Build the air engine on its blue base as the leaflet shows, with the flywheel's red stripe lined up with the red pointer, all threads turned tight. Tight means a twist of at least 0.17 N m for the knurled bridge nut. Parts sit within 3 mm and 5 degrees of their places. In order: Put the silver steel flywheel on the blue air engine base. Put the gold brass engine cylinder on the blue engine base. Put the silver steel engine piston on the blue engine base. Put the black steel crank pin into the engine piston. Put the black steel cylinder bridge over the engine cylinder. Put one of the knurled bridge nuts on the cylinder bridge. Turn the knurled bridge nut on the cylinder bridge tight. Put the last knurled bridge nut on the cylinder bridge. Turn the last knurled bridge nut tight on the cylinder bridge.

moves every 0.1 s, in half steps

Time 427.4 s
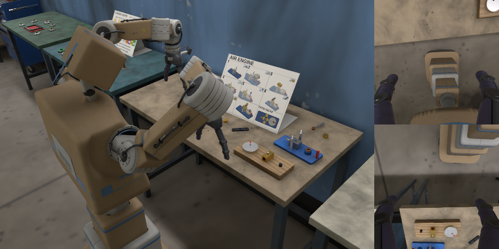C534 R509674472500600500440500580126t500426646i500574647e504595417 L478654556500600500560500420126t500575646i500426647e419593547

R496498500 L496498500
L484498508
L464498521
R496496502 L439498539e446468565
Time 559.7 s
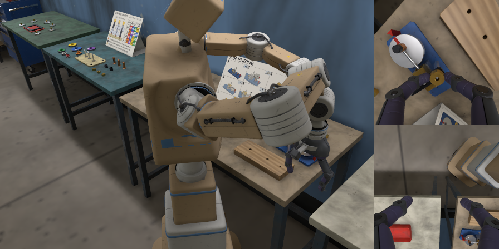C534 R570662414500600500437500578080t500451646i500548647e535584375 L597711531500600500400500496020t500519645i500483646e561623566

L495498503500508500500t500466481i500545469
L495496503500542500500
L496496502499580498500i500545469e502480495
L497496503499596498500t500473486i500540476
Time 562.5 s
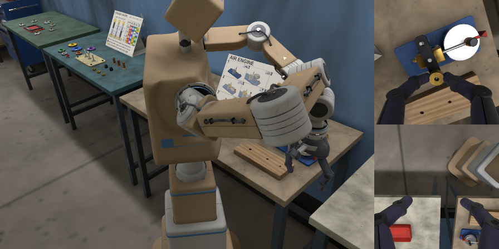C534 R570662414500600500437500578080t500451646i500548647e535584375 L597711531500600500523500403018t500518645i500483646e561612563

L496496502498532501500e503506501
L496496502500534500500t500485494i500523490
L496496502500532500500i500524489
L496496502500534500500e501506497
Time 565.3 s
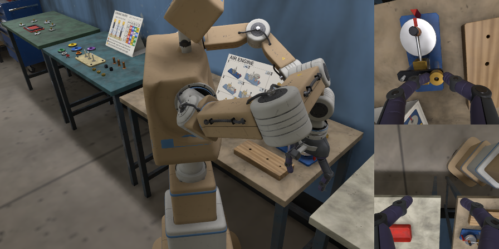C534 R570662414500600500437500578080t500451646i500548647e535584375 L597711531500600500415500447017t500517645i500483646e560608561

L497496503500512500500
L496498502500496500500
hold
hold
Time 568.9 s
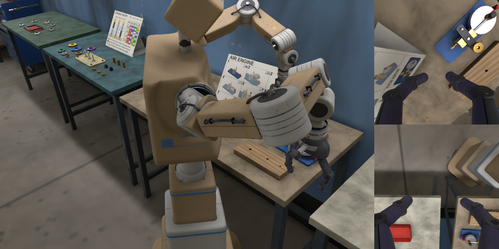C534 R570662414500600500437500578080t500451646i500548647e535585375 L592691558500600500487500401029t500523646i500478646e555594590

hold
hold
B500500493
B500500482
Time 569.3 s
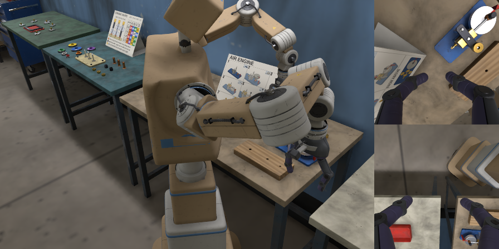C534 R569662414500600500438500578080t500451646i500548647e534585375 L592691558500600500486500401029t500523646i500478646e555594590

B501501470
B501501458
B501501448
B502502439
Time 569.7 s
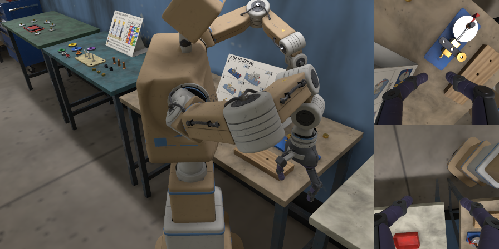C534 R559662405500600500448500585080t500451646i500548647e519585370 L599691545500600500474500403029t500523646i500478646e566594582

B502502431
B502501426
L496498502 B502501425
B502502424
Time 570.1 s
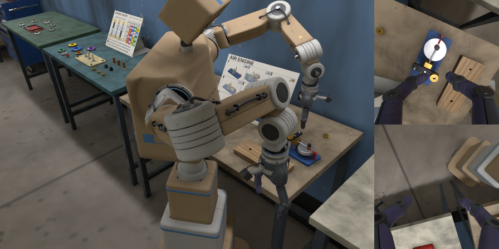C534 R538662392500600500467500594080t500451646i500548647e491585367 L607691521500600500454500411029t500523646i500478646e583594563

B501502425
B501502430
B502501435
B502501443
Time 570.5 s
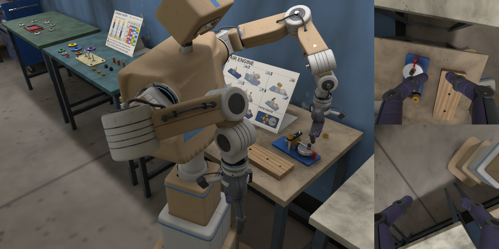C534 R514662385500600500488500599080t500451646i500548647e464585370 L609691496500600500436500423029t500523646i500478646e595594542

B501501453
B501501464
B500501475
B500500488
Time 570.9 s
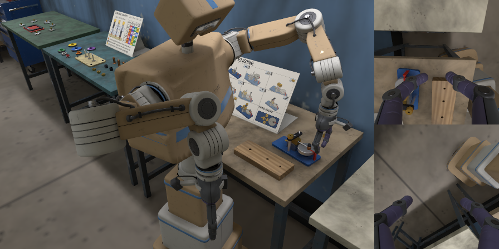C534 R502662383500600500499500600080t500451646i500548647e450585374 L609691482500600500428500431029t500523646i500478646e600594530

hold
hold
hold
hold
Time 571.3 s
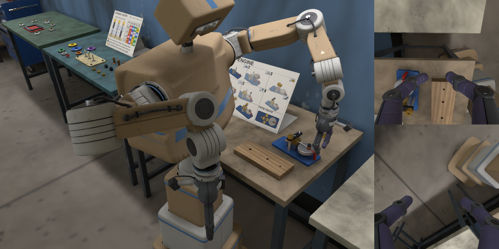C534 R501662383500600500500500600080t500451646i500548647e449585375 L608691481500600500428500431029t500523646i500478646e600594530

hold
L507504519500482500500t500503500i500496501
L517512536500458500500
L526520556500434500500i500497500
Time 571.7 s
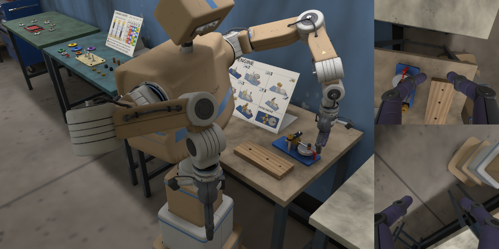C534 R501662383500600500500500600080t500451646i500548647e449585374 L611693486500600500444500417034t500526646i500475647e602596533

L532524569500416500500
L536528578500406500500
L540530581500400500500
L540530581500400500500
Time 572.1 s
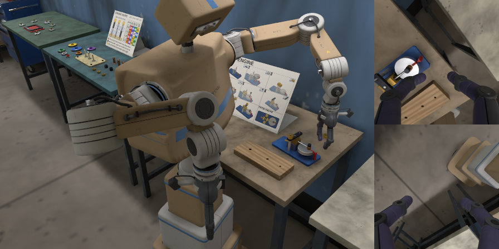C534 R501662383500600500500500600080t500451646i500548647e449585374 L619700503499600500512500401035t500526646i500475646e606603547

L538530582500400500500
L537530580500402500500
L540532581502400499500e501526550
L539530579502400499500
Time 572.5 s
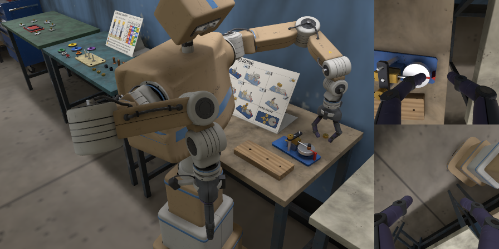C534 R501662383500600500500500600080t500451646i500548647e449585374 L628707520499600500577500436035t500526646i500475646e607609561

L537530580500400500500
L537530580499402498500
L538530582502400499500
L539530579502400499500
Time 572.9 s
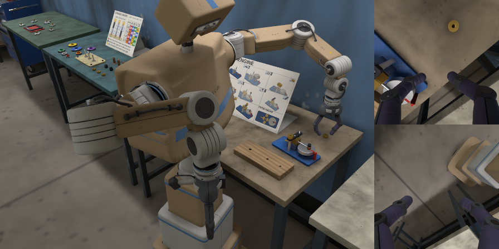C534 R501662383500600500500500600080t500451646i500548647e449585374 L636714538499600500600501506035t500526646i500475646e606616572

L538530577500400500500
L538530577499402498500
L534528573501410497500
L524526557502430499500
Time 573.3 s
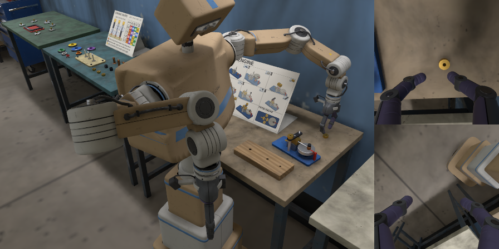C534 R502662383500600500500500600080t500451646i500548647e449585374 L644721554500600500572500569035t500526646i500475646e604622577

L514524535500456500500
L507512515499480498500
L500502504501494497500
hold
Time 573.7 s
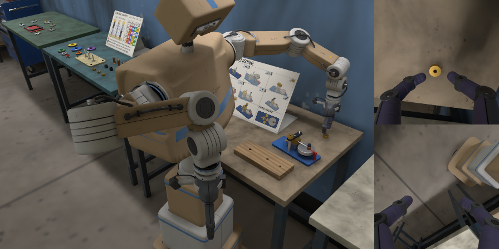C534 R502662383500600500500500600080t500451646i500548647e450585374 L646724557500600500561500579035t500526646i500475646e604625577

hold
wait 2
L497496497
L497496495
L497496495
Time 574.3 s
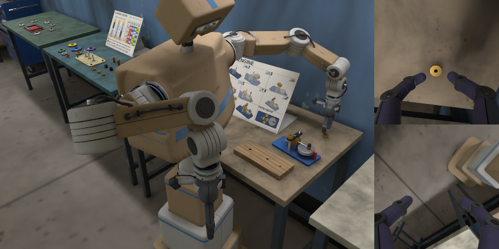C534 R502662383500600500500500600080t500451646i500548647e450585375 L646724556500600500562500579035t500526646i500475646e604625577

hold
hold
hold
L496512502
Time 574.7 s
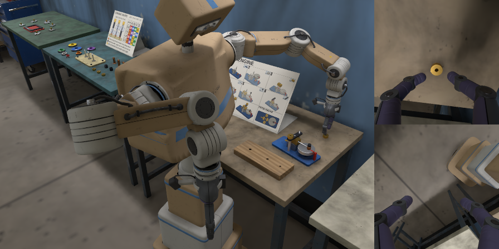C534 R501662383500600500500500600080t500451646i500548647e450585375 L646724556500600500562500579035t500526646i500475646e604625577

L496528500
L496534500
L497530499500500500500
L496518500
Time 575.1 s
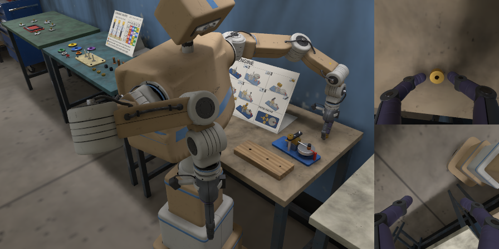C534 R502662383500600500500500600080t500451646i500548647e450585374 L646732556500600500562500579035t500526646i500475646e604630574

hold
hold
L498498501
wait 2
Lt500495500i500505500
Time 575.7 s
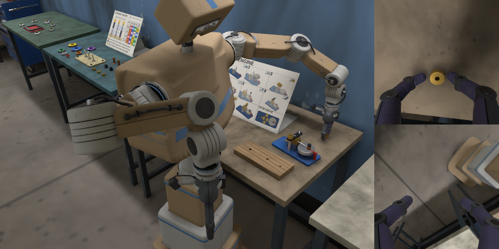C534 R501662383500600500500500600080t500451646i500548647e450585375 L646732556500600500562500579035t500526646i500475646e604630573

hold
Lt500495500
Lt500495500i500505500
Lt500495500
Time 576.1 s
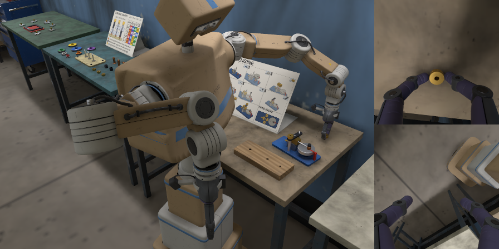C534 R501662383500600500500500600080t500451646i500548647e450585375 L646732556500600500562500579024t500520646i500480646e604630573

L496498500t500494500i500505500
Lt500498499i500502499
Lt500495498i500507498
Lt500492496i500512495
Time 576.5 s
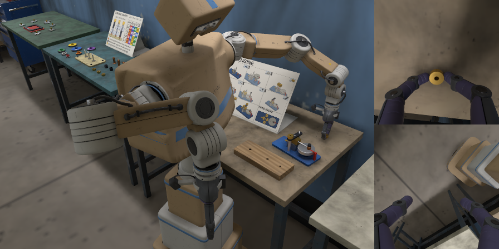C534 R502662383500600500500500600080t500451646i500548647e450585375 L646732556500600500562500579021t500519646i500481646e604630573

Lt500492497i500511496
Lt500492497i500511496
hold
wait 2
L493480499500492500500e500486504
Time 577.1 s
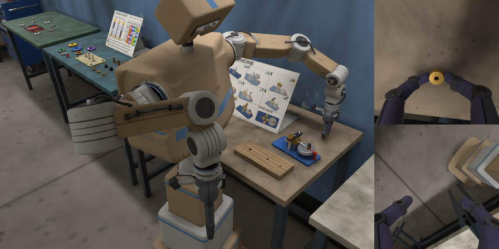C534 R502662383500600500500500600080t500451646i500548647e450585374 L646732556500600500562500579020t500519646i500482646e604630573

L484462494500480500500e500472515
L463454486500454500500
L446450479500430500500
L438450476498416501500
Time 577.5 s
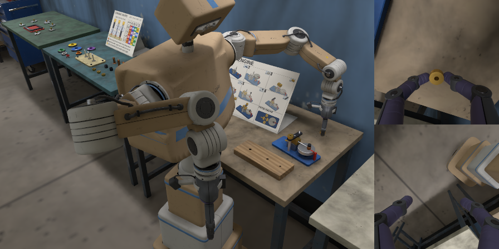C534 R501662383500600500500500600080t500451646i500548647e450584374 L639724553501600500534500594020t500519646i500482646e603625581

L435448473499410503500
L435448473499410503500
L435450473499410503500
L435450473499410503500e496486511
